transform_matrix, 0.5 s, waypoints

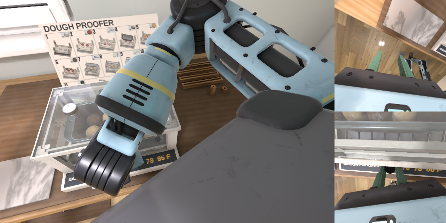R 359 -22 69, 35 -4 -93, -12 -99 0, 26. L 432 409 213, 9 -2 -100, -17 -99 0, 45. Base. Head -36 52. Camera 165 -44 505, 50 -36 -79, -58 -81 0
right matrix: 0.928 -0.118 0.354 0.359 -0.111 -0.993 -0.039 -0.022 0.356 -0.003 -0.934 0.069; gripper: 0.026
left matrix: 0.981 -0.171 0.086 0.432 -0.170 -0.985 -0.020 0.409 0.089 0.005 -0.996 0.213; gripper: 0.045
base: 0.000 0.000 0.000
head: -0.622 0.912

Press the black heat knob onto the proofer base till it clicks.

right matrix: 0.928 -0.118 0.354 0.360 -0.111 -0.993 -0.039 -0.021 0.356 -0.004 -0.934 0.066; gripper: 0.001
head: -0.620 0.912
